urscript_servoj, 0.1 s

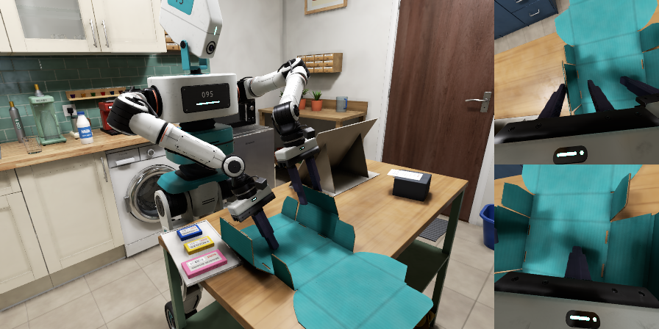R joints 92 22 -121 82 -99 37 72, 587 -66 18, 35 25 -90, -1 -96 -27, 0. L joints 107 7 -123 72 -83 67 60, 598 79 130, 28 14 -95, -1 -99 -15, 56. Torso joints 398. Base. Camera 1119 -525 504, -77 55 -32, 59 80 -4
servoj([1.5982, 0.3847, -2.1129, 1.4375, -1.7365, 0.6533, 1.2624]) # right
rq_move(255) # right
servoj([1.8596, 0.1225, -2.1403, 1.2561, -1.4424, 1.1609, 1.0534]) # left
rq_move(144) # left
set_torso([0.398])
set_base([0.000, 0.000, 0.0000])

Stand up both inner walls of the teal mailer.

servoj([1.5956, 0.3874, -2.1154, 1.4454, -1.7390, 0.6510, 1.2675]) # right
servoj([1.9132, 0.1741, -2.0961, 1.2981, -1.3917, 1.1870, 1.1271]) # left
set_base([0.000, 0.000, 0.0001])
